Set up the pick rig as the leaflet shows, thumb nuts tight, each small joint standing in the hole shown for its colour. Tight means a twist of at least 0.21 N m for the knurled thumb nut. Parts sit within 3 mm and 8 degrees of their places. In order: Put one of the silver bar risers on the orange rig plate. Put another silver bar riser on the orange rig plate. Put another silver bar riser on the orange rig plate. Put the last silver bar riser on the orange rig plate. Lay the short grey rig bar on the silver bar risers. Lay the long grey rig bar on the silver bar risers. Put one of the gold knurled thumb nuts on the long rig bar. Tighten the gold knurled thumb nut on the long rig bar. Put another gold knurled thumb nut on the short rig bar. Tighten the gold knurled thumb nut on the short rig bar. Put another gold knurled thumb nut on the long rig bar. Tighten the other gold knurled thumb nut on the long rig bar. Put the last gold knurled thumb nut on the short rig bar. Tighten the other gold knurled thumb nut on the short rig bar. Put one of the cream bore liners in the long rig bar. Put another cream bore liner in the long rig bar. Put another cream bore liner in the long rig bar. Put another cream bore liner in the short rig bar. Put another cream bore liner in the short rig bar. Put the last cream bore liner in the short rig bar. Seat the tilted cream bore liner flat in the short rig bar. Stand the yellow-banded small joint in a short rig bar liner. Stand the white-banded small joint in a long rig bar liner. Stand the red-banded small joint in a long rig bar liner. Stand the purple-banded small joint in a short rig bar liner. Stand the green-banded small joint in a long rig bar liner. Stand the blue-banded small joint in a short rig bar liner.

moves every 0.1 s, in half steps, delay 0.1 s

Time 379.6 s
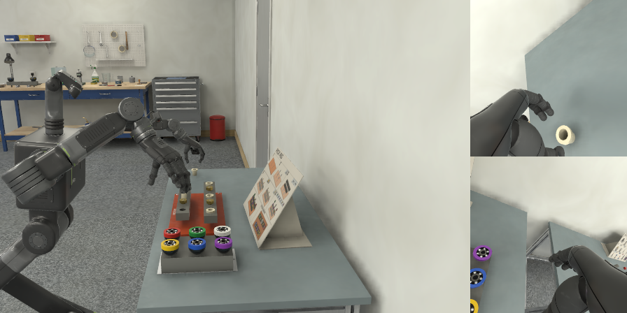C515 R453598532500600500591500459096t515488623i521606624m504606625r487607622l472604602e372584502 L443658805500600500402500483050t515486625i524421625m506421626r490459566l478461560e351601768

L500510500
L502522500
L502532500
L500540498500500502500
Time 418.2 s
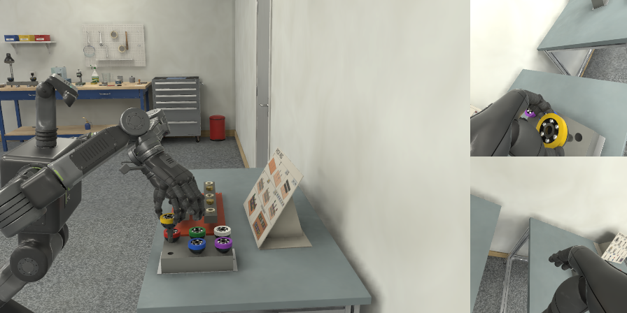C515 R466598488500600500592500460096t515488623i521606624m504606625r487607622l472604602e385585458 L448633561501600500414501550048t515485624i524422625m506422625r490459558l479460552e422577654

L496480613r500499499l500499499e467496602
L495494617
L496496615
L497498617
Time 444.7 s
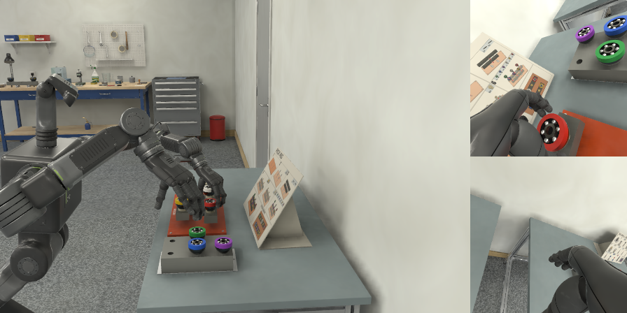C515 R466599488500600500592500460096t515488623i521606624m504606625r487607622l472604602e385585458 L475650632500600499418501558067t515494625i524413626m506413626r490461565l479461559e401601703

L499452496t500504500i500496500
L501438485
L507448452
L513474414e546478446
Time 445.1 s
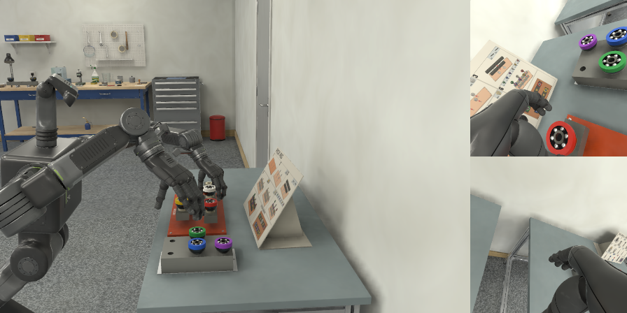C515 R466598488500600500592500460096t515488623i521606624m504606625r487607622l472604602e385585458 L476641629500600500418500557074t515498625i524409626m506409626r490460566l479461560e402597701

L521496390e559480425
L522506385
L522508385
L520510386
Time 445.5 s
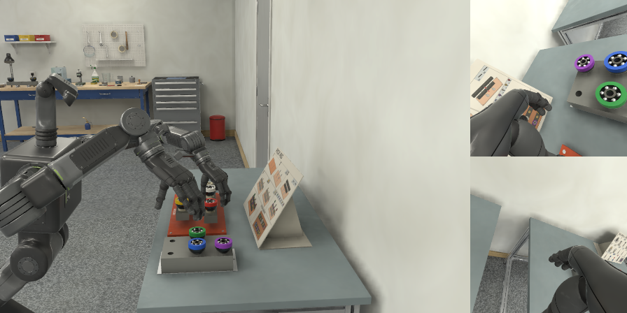C515 R466599488500600500592500460096t515488623i521606624m504606625r487607622l472604602e385585458 L481640604499600501418499558074t515498625i524409626m506409626r490460566l479461560e416594683

L521508388
L518510386e539498396
L521508388
L521508390
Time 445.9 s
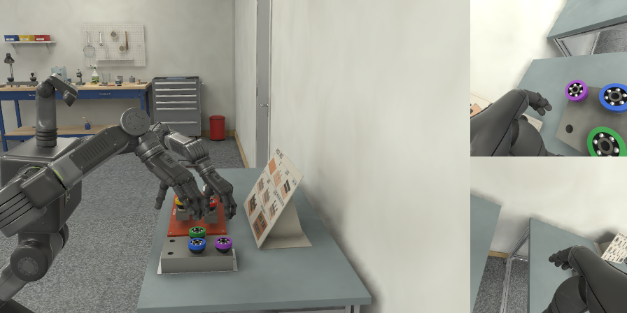C515 R466599488500600500592500460096t515488623i521606624m504606625r487607622l472604602e385585458 L486643580499600501418499558074t515498625i524409626m506409626r490460566l479461560e424594661

L517508401
L515506420
L509502443
L506500466
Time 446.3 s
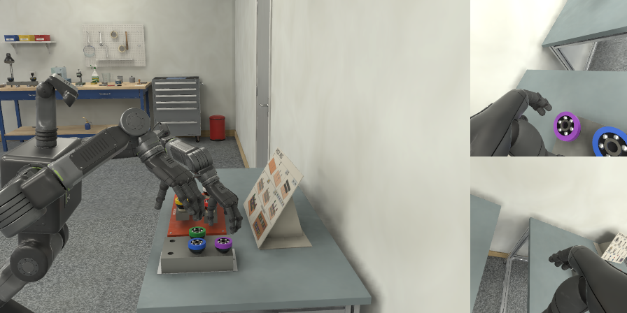C515 R466599488500600500592500460096t515488623i521606624m504606625r487607622l472604602e385585458 L489645562499600501418499558074t515498625i524409626m506409626r490460566l479461560e427597643

L501498485
hold
L498498502
hold
hold
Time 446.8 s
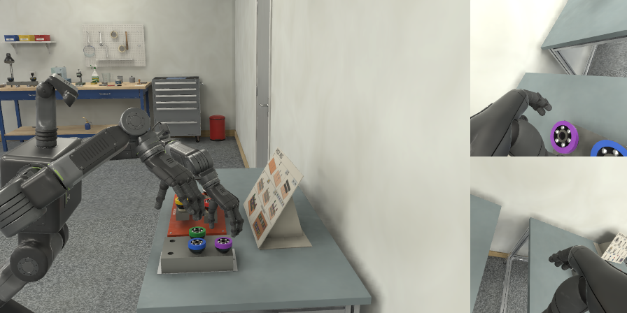C515 R466598488500600500592500460096t515488623i521606624m504606625r487607622l472604602e385585458 L490645560500600501418499558074t515498625i524409626m506409626r490460566l479461560e427597641

L498502502
L498510502
L499522504e498508502
L497534505498500498500e501512504
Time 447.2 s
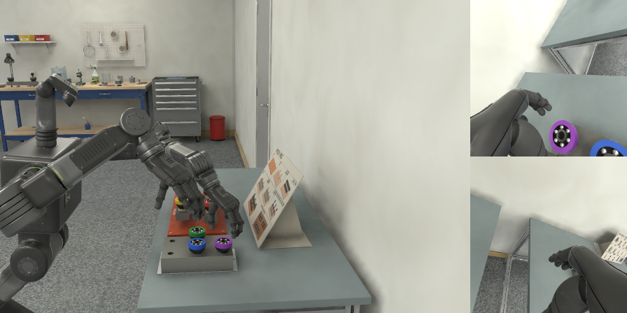C515 R466599488500600500592500460096t515488623i521606624m504606625r487607622l472604602e385585458 L490647560500600500418500558074t515498625i524409626m506409626r490460566l479461560e427598641

L497540505
L496540503t500499500m500502500
L498530500t500494500i500506500m500508500
L498518500t500490500i500510500m500512500
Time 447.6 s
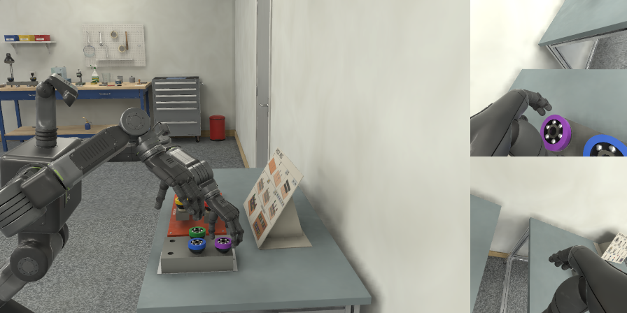C515 R466599488500600500592500460096t515488623i521606624m504606625r487607622l472604602e385584458 L490656561500600500418500558071t515497625i524410626m506411626r490460566l479461560e427602642

Lt500490500i500510500m500512500e500514498
Lt500490500i500510500m500512500
Lt500490500i500511500m500506500
Lt500498500i500501500m500502499
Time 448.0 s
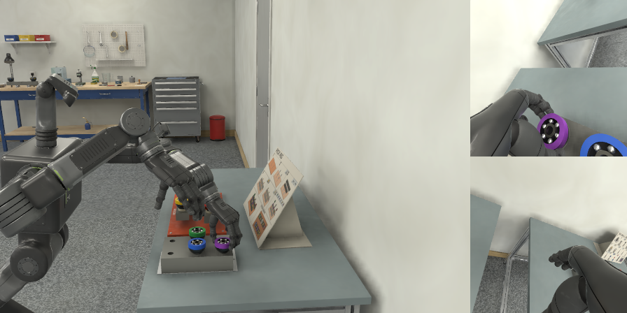C515 R466599488500600500592500460096t515488623i521606624m504606625r487607622l472604602e385585458 L490657561500600499418501558051t516488625i524421626m506422626r490460566l479461560e427604642

Lt500488498i499503499m500507497r500500498l500500498
Lt501478496i499508498m500511496r500500497l501500497
Lt501475495i499510498m499513496
L496488501t501473495i499514498m499516496r500500497l501499497
L498476500r500500497
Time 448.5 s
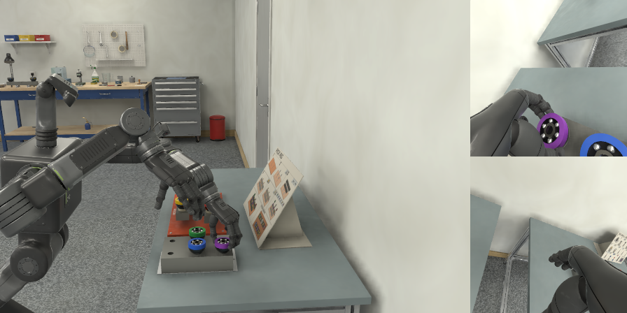C515 R466599488500600500592500460096t515488623i521606624m504606625r487607622l472604602e385585458 L490657561500600500418500558048t516486624i524423625m506423625r490460563l479461557e427604642

L498452500500500500500m500516496l500500498
L498428502t501473494r500500497l500500498
L495402505
L492392512500498500500r500499497l500499498
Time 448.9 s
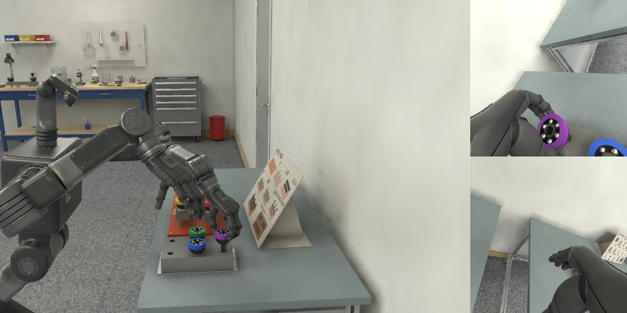C515 R466599488500600500592500460096t515488623i521606624m504606625r487607622l472604602e385585458 L490647561500600500418500558048t515487625i524423626m506424626r490460560l479460554e427600642

L486392531e493442524
L476408556500498500500e491444549
L468432584r499499498l500499498
L459460600500498500500
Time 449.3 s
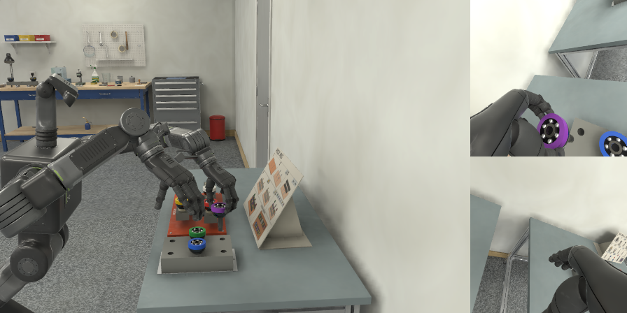C515 R466599488500600500592500460096t515488623i521606624m504606625r487607622l472604602e385585458 L487627568500600500417500556048t515486624i524423626m506424626r490459558l479459553e426589648

L456482609
L456492607500498502500r500498499
L456498607500498502500e463502601
L454498607500498502500e456502598
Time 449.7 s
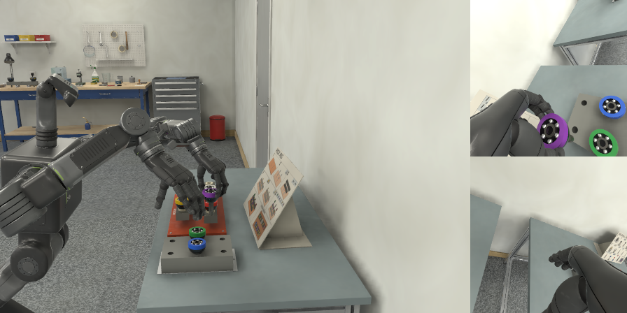C515 R466599488500600500592500460096t515488623i521606624m504606625r487607622l472604602e385585458 L477624592500600500417500555048t515486624i524423626m506424626r490457556l478458551e419588675

L454496607e450504596
L454496609500498502500e443508593
L456496609e439512585
L456496609500498500500e433514583
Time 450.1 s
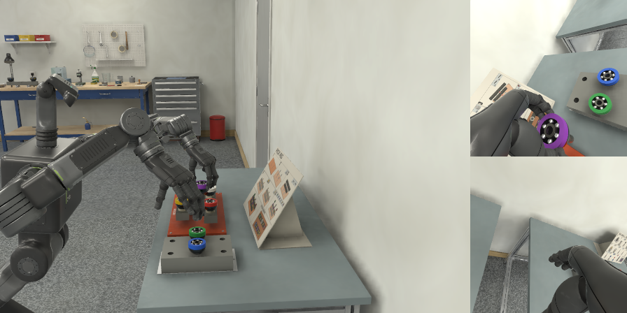C515 R466598488500600500592500460096t515488623i521606624m504606625r487607622l472604602e385585458 L469624612500600500416500554048t515486624i524423626m506424626r490457556l478458551e410588690

L454498609500498502500e428516578
L456496607500498502500e421512573
L456496607500498500500
L456496607502498500500
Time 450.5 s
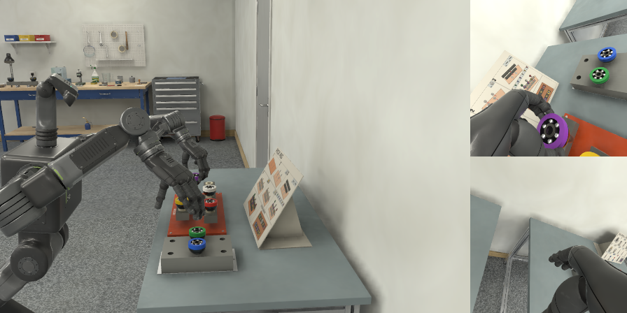C515 R466598488500600500592500460096t515488623i521606624m504606625r487607622l472604602e384585458 L460624634500600500415500553048t515486624i524423626m506424626r490457556l478458551e395591707

L454496609
L456496605500498502500
L456504605500496502500
L458512598
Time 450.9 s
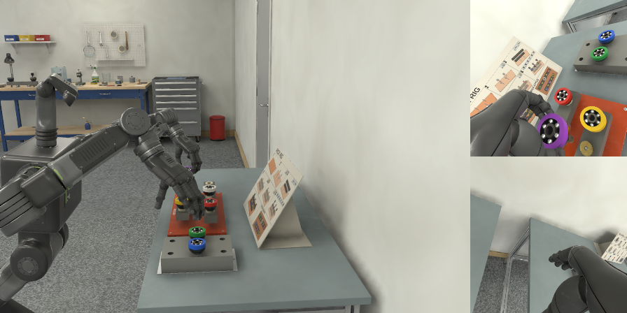C515 R466598489500600500592500460096t515488623i521606624m504606625r487607622l472604602e385585458 L450625658500600500414500551048t515486624i524423626m506424626r490457556l478458551e372597720

L468530576
L479544549
L490544522500498500500
L495530507
